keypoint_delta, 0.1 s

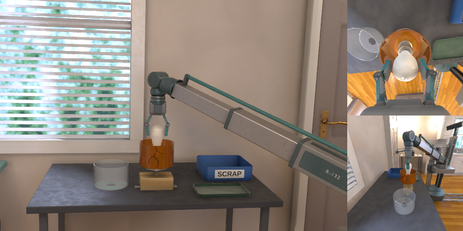R -62 321 1653, 0 100 -1, 100 0 5, 65. Base. Camera 561, 0 15 99, 100 -3 0

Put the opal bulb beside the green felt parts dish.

R501507499515500553485500449 B500500500
